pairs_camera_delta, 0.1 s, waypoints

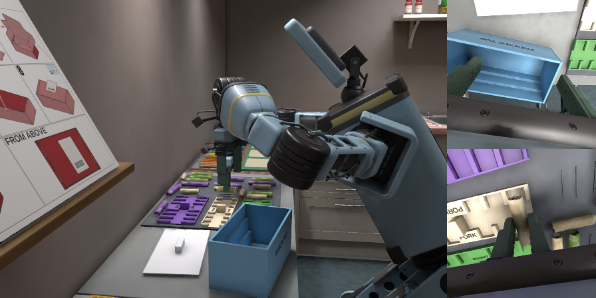R 12 138 1544, 0 98 21, 17 -21 96, 20. L 17 62 1106, 0 98 21, 34 -20 92, 110. Base. Camera 519, 0 -98 -21

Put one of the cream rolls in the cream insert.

R: position x=-2 y=+2 z=-2 rotation rx=-0.1 ry=-0.1 rz=+0.3 grip=-1 | L: position x=+0 y=+0 z=+1 rotation rx=-0.3 ry=+0.0 rz=-0.2 | base forward=+0 left=+0 turn_left=+0.0
